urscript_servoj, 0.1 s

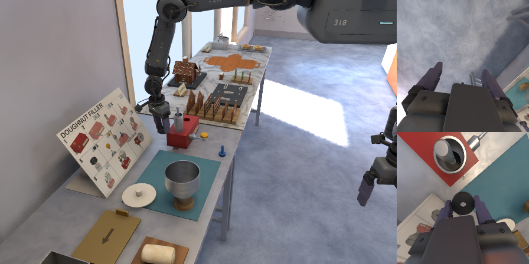R joints -34 86 -77 74 22 18 -41, -85 -662 129, 0 12 -99, 71 70 8, 52. L joints 19 -7 -36 88 19 -107 18, 463 -6 270, 0 0 -100, 0 -100 0, 94. Torso joints 721. Base. Camera 1027 -454 827, -84 -4 -54, -5 100 0
servoj([-0.5990, 1.4925, -1.3467, 1.2833, 0.3920, 0.3226, -0.7166]) # right
rq_move(113) # right
servoj([0.3231, -0.1169, -0.6344, 1.5309, 0.3365, -1.8753, 0.3149]) # left
rq_move(0) # left
set_torso([0.721])
set_base([0.000, 0.000, 0.0000])

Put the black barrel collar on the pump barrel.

servoj([-0.6757, 1.6723, -1.4066, 1.4947, 0.4981, 0.2679, -0.5853]) # right
rq_move(146) # right
servoj([0.3229, -0.1163, -0.6344, 1.5317, 0.3364, -1.8763, 0.3149]) # left
set_base([0.000, 0.000, 0.0002])
